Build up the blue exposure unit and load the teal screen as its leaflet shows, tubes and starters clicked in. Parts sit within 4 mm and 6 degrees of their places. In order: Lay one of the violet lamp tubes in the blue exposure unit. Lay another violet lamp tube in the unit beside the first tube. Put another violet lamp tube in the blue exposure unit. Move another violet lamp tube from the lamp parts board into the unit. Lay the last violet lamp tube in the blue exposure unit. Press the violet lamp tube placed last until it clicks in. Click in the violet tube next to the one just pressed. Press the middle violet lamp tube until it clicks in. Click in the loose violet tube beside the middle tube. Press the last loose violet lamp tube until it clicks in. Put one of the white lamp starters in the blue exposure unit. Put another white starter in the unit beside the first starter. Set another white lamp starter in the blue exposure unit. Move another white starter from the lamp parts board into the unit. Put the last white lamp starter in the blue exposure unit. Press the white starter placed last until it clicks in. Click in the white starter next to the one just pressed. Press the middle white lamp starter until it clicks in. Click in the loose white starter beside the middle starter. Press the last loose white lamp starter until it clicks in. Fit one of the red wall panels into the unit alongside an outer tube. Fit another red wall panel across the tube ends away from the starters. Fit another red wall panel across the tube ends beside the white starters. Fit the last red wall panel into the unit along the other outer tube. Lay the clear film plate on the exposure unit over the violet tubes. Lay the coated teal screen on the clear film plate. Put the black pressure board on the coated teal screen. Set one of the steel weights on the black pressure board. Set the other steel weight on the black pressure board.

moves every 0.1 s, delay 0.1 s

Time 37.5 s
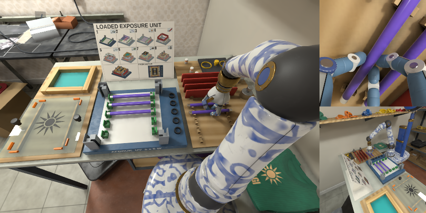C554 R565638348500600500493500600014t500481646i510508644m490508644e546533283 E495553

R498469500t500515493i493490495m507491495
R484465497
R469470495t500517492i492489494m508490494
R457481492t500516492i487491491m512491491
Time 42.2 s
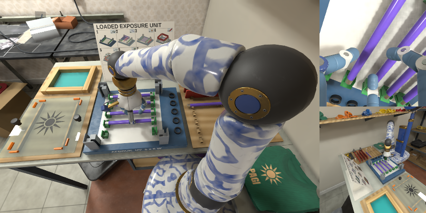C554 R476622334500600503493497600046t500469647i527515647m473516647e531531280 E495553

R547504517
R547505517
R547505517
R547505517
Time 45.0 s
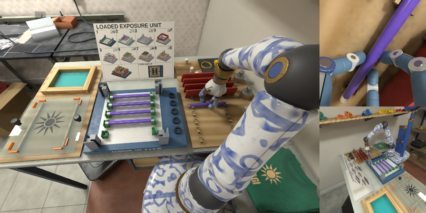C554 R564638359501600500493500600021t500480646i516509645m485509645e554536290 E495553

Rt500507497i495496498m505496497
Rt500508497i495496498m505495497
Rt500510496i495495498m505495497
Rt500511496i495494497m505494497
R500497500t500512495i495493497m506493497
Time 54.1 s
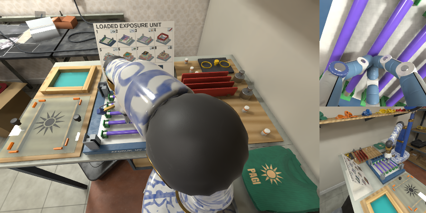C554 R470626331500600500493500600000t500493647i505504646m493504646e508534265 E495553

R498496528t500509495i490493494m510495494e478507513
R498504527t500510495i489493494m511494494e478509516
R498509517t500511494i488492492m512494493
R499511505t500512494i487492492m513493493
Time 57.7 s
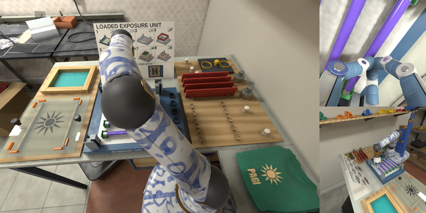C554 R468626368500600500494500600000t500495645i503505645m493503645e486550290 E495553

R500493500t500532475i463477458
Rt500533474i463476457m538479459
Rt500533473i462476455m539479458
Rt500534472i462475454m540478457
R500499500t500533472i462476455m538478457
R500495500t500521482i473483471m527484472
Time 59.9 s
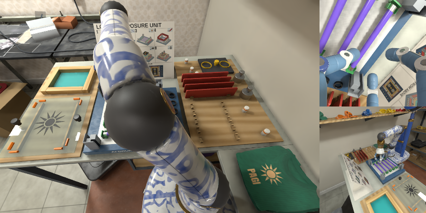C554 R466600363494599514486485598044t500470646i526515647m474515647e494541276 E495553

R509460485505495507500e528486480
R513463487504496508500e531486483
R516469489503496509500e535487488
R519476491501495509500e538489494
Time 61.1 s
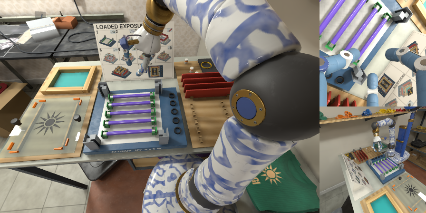C554 R481581357462592508479483596044t500470646i525515647m474515647e534531278 E495553

R492529513494505495500e496507527
R489531512495505493500e491507525
R487533511495504492500e485508524
R486533508496504491500e481508522
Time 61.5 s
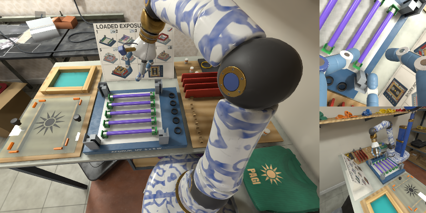C554 R479594363469595501485494599044t500470646i525515647m474515647e533534290 E495553

R487532506497503490500e480509517
R487530504499503490500e478509514
R487528503500502490500e478508511
R489525502500502491500e479507508
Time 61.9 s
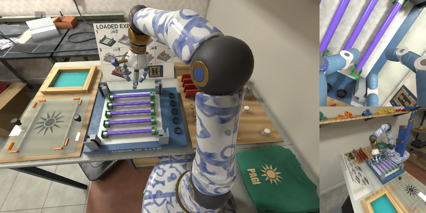C554 R473608367482598497490501600044t500470646i525515647m474515647e524538299 E495553

R490521501501502492500e480507505
R491517501502501493500e482506503
R493514500502500494500e484505502
R495511500501500495500e488504501
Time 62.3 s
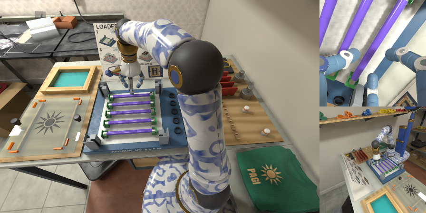C554 R469617368494600498493501600044t500470646i525515647m474515647e515541302 E495553

R496508500501500496500e491503501
R498504500e495502500
hold
hold
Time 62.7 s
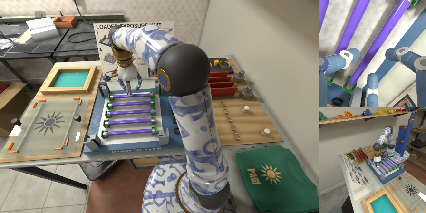C554 R468621368500600500493500600044t500470646i525515647m474515647e511543302 E495553

hold
R514493499500502500500
R529487498500503500500
R541490496500503500500
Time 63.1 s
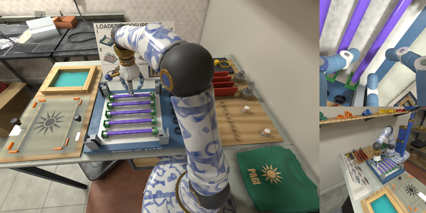C554 R472619367500600500495500600044t500470646i525515647m474515647e512542301 E495553

R548499495500503499500
R552503495500504499500
R552503495500505500500
R551503495500504500500
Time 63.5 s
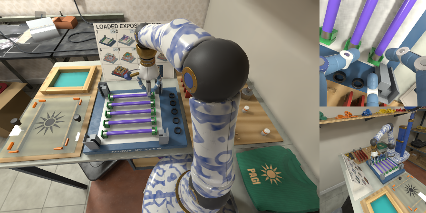C554 R493618365500600500500500600043t500470646i525515647m474515647e521537294 E495553

R551504496500504499500
R552504496500504499500
R552503495500504499500
R552503495500504499500
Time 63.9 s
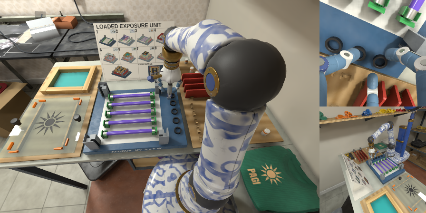C554 R516620363500600501506500600043t500470646i525515647m474515647e528534288 E495553

R552504496500504500500
R552504496500505500500
R552504495500505499500
R551504496500504499500
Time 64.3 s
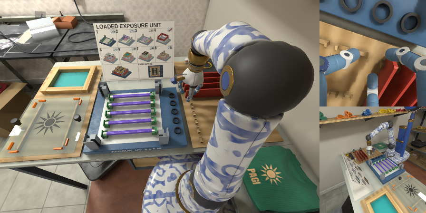C554 R538622360499600500513500599043t500470646i525515647m474515647e533532285 E495553

R552504496500504499500
R552504495500504499500
R551504495500504499500
R552504496500504500500
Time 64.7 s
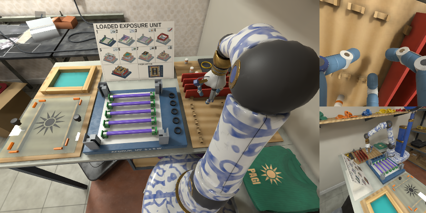C554 R561624357500600500519500598043t500470646i525515647m474515647e537533286 E495553

R552504496500504500500
R552505495500504499500
R551504495500504499500
R552504496500504499500
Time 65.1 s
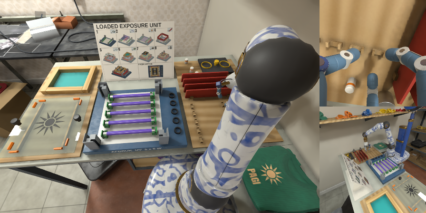C554 R584626355500600500525500597043t500470646i525515647m474515647e542535291 E495553

R551505496501505499500
R546504496501504499500
R539503496500503500500
R522502498
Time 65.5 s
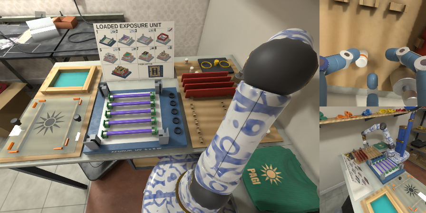C554 R605627352500600500531500595043t500470646i525515647m474515647e550539299 E495553

R506501500
R499499500501500499500
hold
R500500500
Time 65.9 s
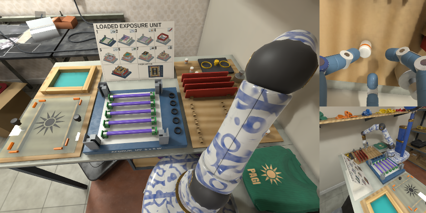C554 R609628352500600500532500595043t500470646i525515647m474515647e553540301 E495553

R500502500t500502500i498498500m503499500
R499508496t500508500i493496500m508496500
R498515492t500512500i490494500m511494500
R498519491t500512500i490494500m510494500
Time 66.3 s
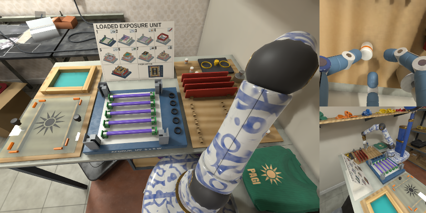C554 R608630351500600500532500595034t500475647i522513647m478513647e552540300 E495553

R498518492t500503498i494497497m506497497
R499511495499500500500t500506498i490495496m509495496
R500503498t500507497i490494495m509495495
Rt500508498i490494496m509495496
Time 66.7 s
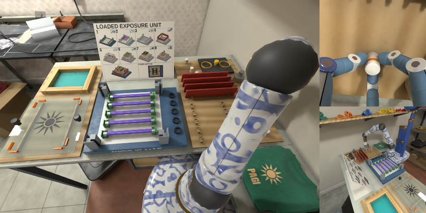C554 R608636348500600500532500595017t500483645i514508645m486508645e553540301 E495553

Rt500508497i489494495m510494496
Rt500509496i488493494m511494495
R502498500i487493493m512493494
R509488501t500510496i486492493m513493493
R515478503t500511495i485491492m514492492
R514480506500501500500t500512494i484491491m515492491
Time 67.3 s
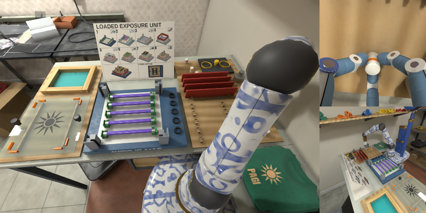C554 R609634348500600500532500595016t500484646i514508646m487507645e553540301 E495553

R506489510500502500500t500513494i483490491m516491491
R483493511500502500500t500514493i482490489m517491490
R460495510500502500500i481489489m518490489
R449495509500502499500t500515493i480489488m519490489
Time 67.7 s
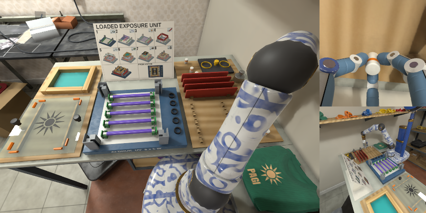C554 R610628352500600499534501594015t500484646i513508646m487507645e553541301 E495553

R449495510500502499500t500516492i480488487m520489488
R448495510500503500500t500517491i479487486m521489487
R448495509500503501500i478487485m522488486
R449495509499502501500t500518490i477486484m523488485
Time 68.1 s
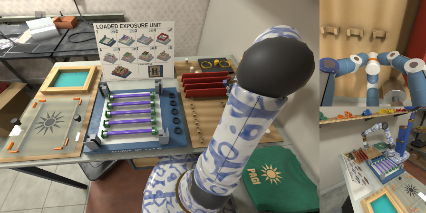C554 R588626357501600500537499593015t500484646i513508646m487507645e544536295 E495553

R449495509499502500500i476486483m523487484
R449496510500503500500t500519489i475486482m524487483
R449496509500503501500i475486483m524487484
R450495509500502501500
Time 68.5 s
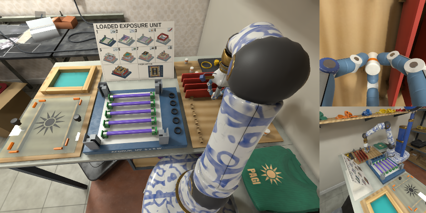C554 R565624361501600500541499591014t500484646i513508646m487507645e538534291 E495553

R449496510500502501500
R449496510500502501500t500520488i474484480m526486481
R450496509499502500500t500519489i475485482m524486483
R450497509500503500500
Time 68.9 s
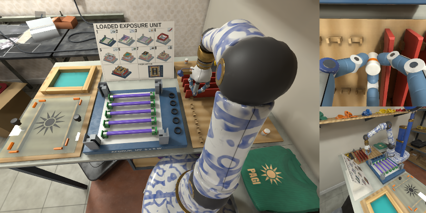C554 R543622366501600500544499590014t500485645i513508646m487508645e533534291 E495553

R451498509500503501500t500520489i474485482m525486483
R459505507t500521488i473484480m527485481
R469512505500501501500t500520489i474484481m526486482
R484509503i474485482m525486483
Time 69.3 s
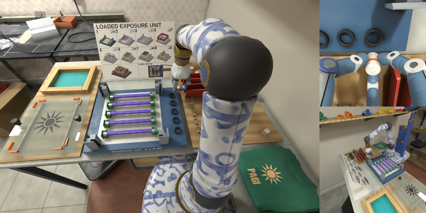C554 R522622370501600500547500588014t500485645i513508646m487508645e528536294 E495553

Rt500519489
R500500500
hold
hold
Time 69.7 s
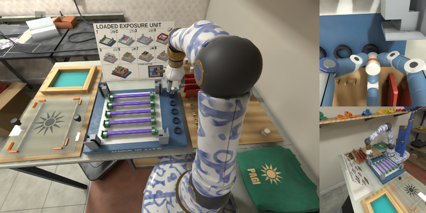C554 R518625371500600500548500588014t500485645i513508646m487508645e526536296 E495553

R501503497501500501500
R502507495501500502500
R502508496
R501507499
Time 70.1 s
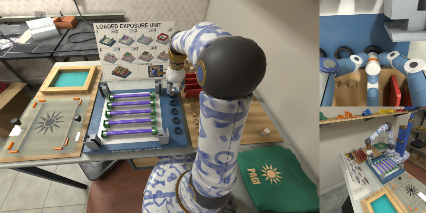C554 R518627370498600501548500588014t500485645i513508646m487508645e527536295 E495553

R500507500
R500508500t500521488i473484480m526486481
R500505500t500519489i474485482m525487483
Rt500522487i471484479m527485480
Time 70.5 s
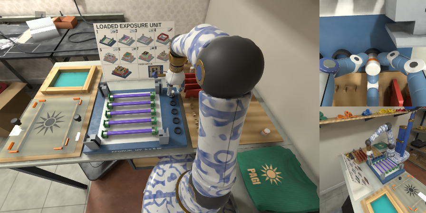C554 R518629370498600501548500588014t500485645i513508646m488508645e527536296 E495553

Rt500525485i468482475m530483476
Rt500527482i466480470m533481472
Rt500521488i472484480m526485481
R501502500t500507497i490494495m510495495
Rt500499500i500500501m499500500
Rt500499500i501501500m499501500
Rt500499500i501501500m498501500
R500501500t500498500i502501500m498501500
Rt500494500i505504501m494503501
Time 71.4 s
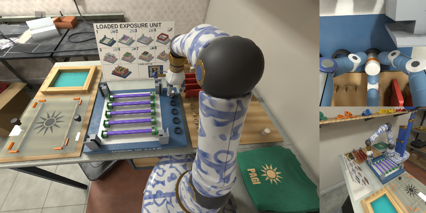C554 R518629370498600501548500588019t500482646i515509646m486509645e527536296 E495553

R500499500t500488500i511507501m490506501
R501494501t500490501i513508501m491505501
R503482505i507504500
R506473511t500499500i502501500
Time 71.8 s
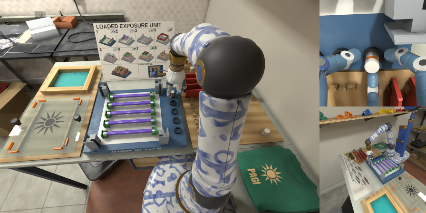C554 R519627370498600501548500588041t500471646i526515647m477514646e527536295 E495553

R514479525501500500500m498501500
R522491538502499500500e497511526
R526500544502499500500
R526503544503499499500
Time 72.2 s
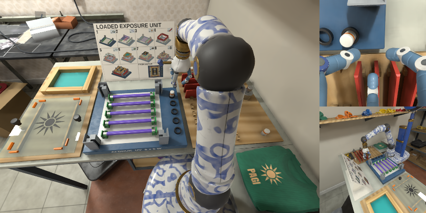C554 R526620382498600502547499588043t500471646i526515647m475515647e527539301 E495553

R527504544503500499500
R528504545503500499500
R528505545503499500500
R528505545504499500500
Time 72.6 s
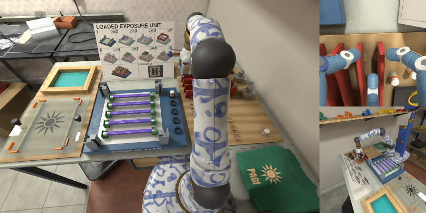C554 R538621402500600505546495588043t500471646i526515647m474515647e529548317 E495553

R528505544
R527506544503500499500
R523513538503500499500
R518517529503500500500
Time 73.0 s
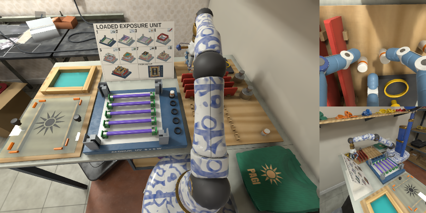C554 R549623420501600508546492589043t500471646i526515647m474515647e536566334 E495553

R510512516
hold
hold
hold
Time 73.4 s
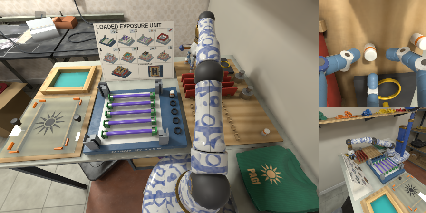C554 R553627426501599510545491589043t500471646i526515647m474515647e541578341 E495553

hold
R500508500t500505500i495497500m505497500
R500517499500499499500t500510500i491494500m510494500
R500519499t500511500i490494500m510494500
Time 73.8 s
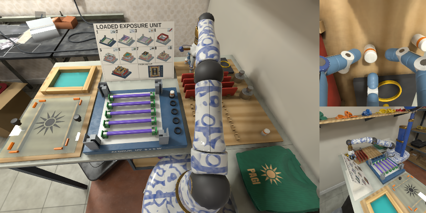C554 R553630426501599510545490589038t500474646i524514647m476514647e541578340 E495553

R500516499t500503500i497498499m502498499
R501510499t500512495i484491492m516491492
Rt500501500i498499500m502499500
Rt500497501i503502502m499501502
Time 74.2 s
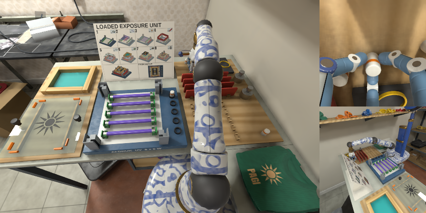C554 R553636426502599510544490589017t500483645i514508645m487508644e540576340 E495553

R500500500t500515492i481489488m518490489
Rt500532478i463478466m536479466
R500497500t500540467i456474448m543475448
R500484499t500539468i457475450m542476450
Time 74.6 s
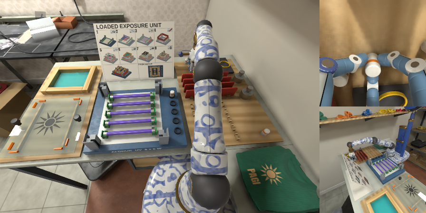C554 R553636426502599510544490589014t500484644i513508644m488507644e540576340 E495553

R499470495i458475451m542476451
R494463486t500538469
R488464477
R482475466
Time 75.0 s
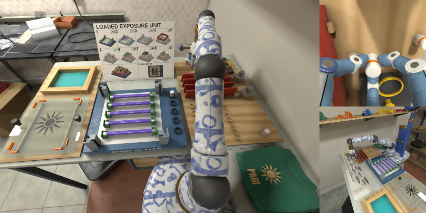C554 R551623421502599511545490589013t500485644i512508644m488507644e539571337 E495553

R478488458
R476494454
R477496453499500499500
R478497453
